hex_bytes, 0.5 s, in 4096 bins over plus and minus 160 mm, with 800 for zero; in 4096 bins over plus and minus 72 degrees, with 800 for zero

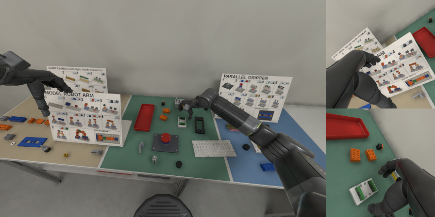R 137 524 476, 0 100 0, -48 0 88, 72, tips 15 3 125, 23 90 126, 7 90 125, -10 40 66, -22 39 60. L -355 261 297, 0 100 0, 0 0 -100, 96, tips 15 12 123, 21 -106 124, 4 -106 125, -13 -107 122, -28 -104 102. Base. Head 0 45. Camera 1469, 0 71 70, 100 -1 0

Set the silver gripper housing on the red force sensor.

7E67E37FE7FD8038003F48008008008008008008008008008008008008008008008318107EC8017FC8000008008008008008008008008008008008008008008008008064A996F800800
